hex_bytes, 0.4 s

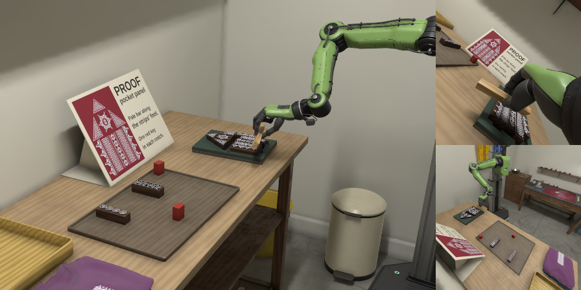R 173 743 1901, -47 87 16, -86 -49 14, 10, tips 15 35 124, 24 59 126, 7 59 125, -10 42 56. Base. Camera 854, 1 39 92, 100 -3 0

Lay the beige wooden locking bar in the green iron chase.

800800800800800800FFF8008008008008008007FB7F47F37FF8127F75177FA83E
